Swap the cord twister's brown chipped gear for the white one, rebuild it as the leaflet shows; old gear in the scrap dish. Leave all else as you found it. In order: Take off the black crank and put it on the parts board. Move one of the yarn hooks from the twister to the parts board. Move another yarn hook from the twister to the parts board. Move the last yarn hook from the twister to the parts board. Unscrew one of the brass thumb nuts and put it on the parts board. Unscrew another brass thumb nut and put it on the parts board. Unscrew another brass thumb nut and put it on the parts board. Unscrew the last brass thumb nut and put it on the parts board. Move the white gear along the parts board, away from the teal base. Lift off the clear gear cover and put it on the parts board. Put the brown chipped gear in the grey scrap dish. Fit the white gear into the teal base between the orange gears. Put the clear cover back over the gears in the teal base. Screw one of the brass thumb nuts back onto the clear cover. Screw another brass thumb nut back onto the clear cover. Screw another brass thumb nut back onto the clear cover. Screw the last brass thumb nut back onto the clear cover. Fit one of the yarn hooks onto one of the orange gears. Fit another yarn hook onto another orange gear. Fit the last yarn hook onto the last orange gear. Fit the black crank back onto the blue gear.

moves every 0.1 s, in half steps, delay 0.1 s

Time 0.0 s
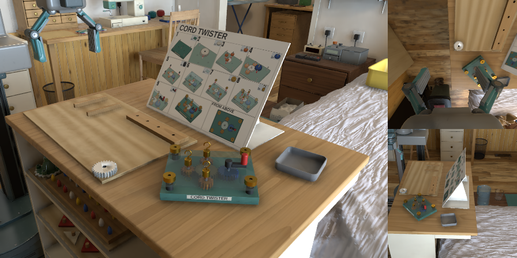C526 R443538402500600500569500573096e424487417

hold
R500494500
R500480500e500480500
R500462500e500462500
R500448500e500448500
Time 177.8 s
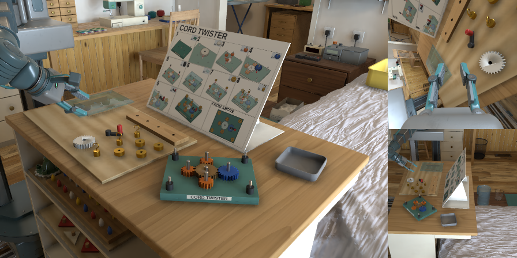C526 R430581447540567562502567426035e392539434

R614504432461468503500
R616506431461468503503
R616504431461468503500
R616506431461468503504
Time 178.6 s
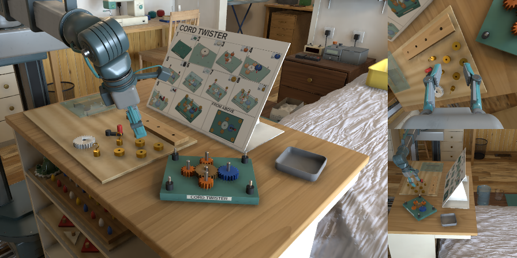C526 R471583423515593535534528410049e442529422

R616504431466468506500
R614504432467468508503
R613504430467468508500
R612504433467470508500
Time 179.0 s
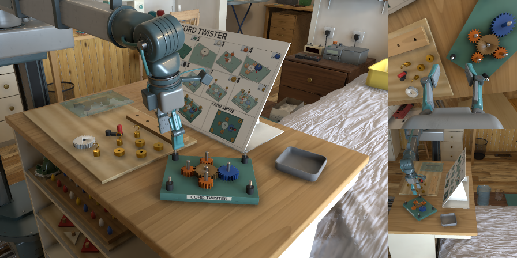C526 R492584410506598517551512415056e467527418

R596502443472474506500
R573502455479480505500
R544500474486488503500
hold
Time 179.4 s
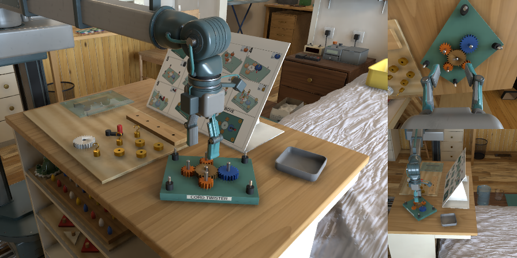C526 R508584401500600502563501423056e487526415

hold
R500500500
hold
R500504500
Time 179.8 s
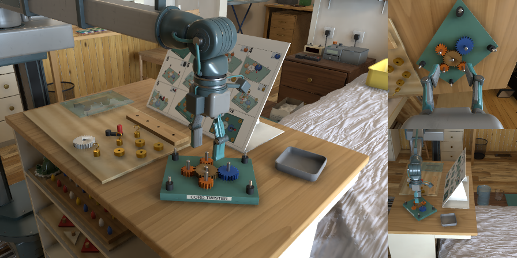C526 R509584400500600500564500424056e490526416

R500518500
R500534500
R500552500
R500560500
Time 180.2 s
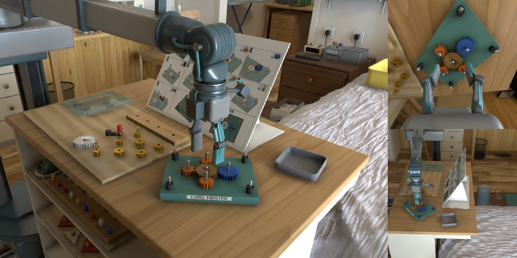C526 R509588400500600500564500423056e490528416

R500552500
R500538500
R500522500
R500512500
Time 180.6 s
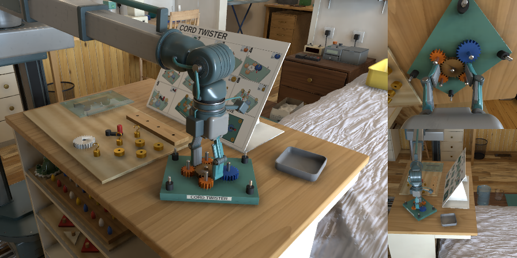C526 R509597400500600500564500423056e490537416

hold
hold
R500500500500500500460
R500498500500500500460
